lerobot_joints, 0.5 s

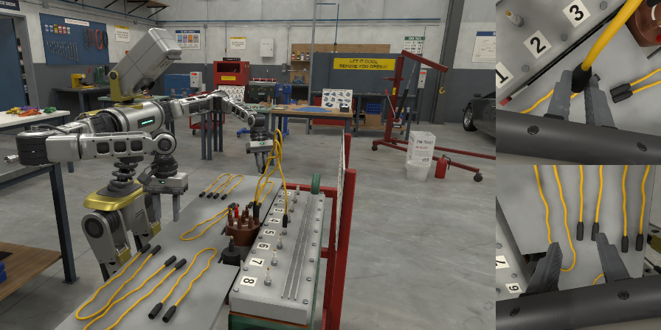R joints 106 77 -104 113 -86 90 -61, 380 -360 196, 0 0 -100, -99 -11 0, 41. L joints 104 55 -113 97 101 -57 -10, 508 233 169, 23 -27 -93, -75 -66 1, 16. Torso joints 470. Base. Camera 830 -1159 610, -26 92 -28, 96 27 2
{"right_j1.pos": 105.8, "right_j2.pos": 77.4, "right_j3.pos": -103.5, "right_j4.pos": 112.7, "right_j5.pos": -86.2, "right_j6.pos": 90.4, "right_j7.pos": -61.4, "right_grip.pos": 37, "left_j1.pos": 104.5, "left_j2.pos": 55.0, "left_j3.pos": -113.3, "left_j4.pos": 97.5, "left_j5.pos": 101.0, "left_j6.pos": -57.3, "left_j7.pos": -10.4, "left_grip.pos": 15, "t1.pos": 469.5, "forward.pos": 0.0, "left.pos": 0.0, "turn_left.pos": 0.0}

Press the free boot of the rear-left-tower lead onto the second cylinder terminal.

{"right_j1.pos": 105.7, "right_j2.pos": 77.4, "right_j3.pos": -103.6, "right_j4.pos": 112.7, "right_j5.pos": -86.3, "right_j6.pos": 90.3, "right_j7.pos": -61.4, "right_grip.pos": 37, "left_j1.pos": 90.7, "left_j2.pos": 60.9, "left_j3.pos": -105.2, "left_j4.pos": 85.1, "left_j5.pos": 115.9, "left_j6.pos": -37.0, "left_j7.pos": -35.5, "left_grip.pos": 0, "t1.pos": 470.7, "forward.pos": 0.0, "left.pos": 0.1, "turn_left.pos": 0.0}
